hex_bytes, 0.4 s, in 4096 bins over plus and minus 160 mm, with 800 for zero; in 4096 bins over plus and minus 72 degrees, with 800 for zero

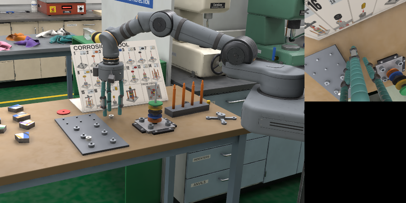R -150 568 1532, 1 100 -1, 66 0 75, 55. Camera 1401, 1 32 95, 100 -3 0

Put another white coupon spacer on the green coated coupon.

81F8028E4800800800E25
